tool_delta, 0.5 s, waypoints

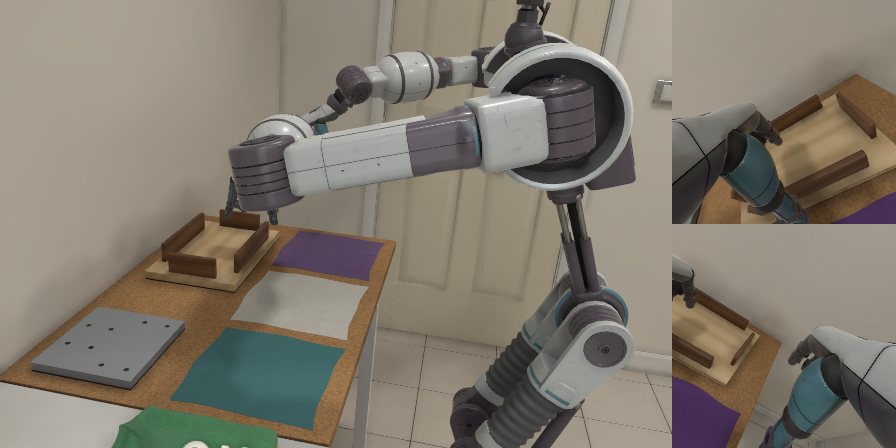R -54 479 1733, -1 100 -1, -98 0 22, 85, tips 21 -14 152, 22 129 153, 9 55 93. L -186 564 1482, -2 100 1, 99 2 -16, 68, tips 21 2 155, 24 -119 156, 8 -55 109. Base. Camera 697, 2 36 93, 100 -6 0

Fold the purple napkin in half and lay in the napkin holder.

R500500500500500500499t500500500i500500500m500500500 L500500500500500500517t500512498i498489497m500500483 B500500500
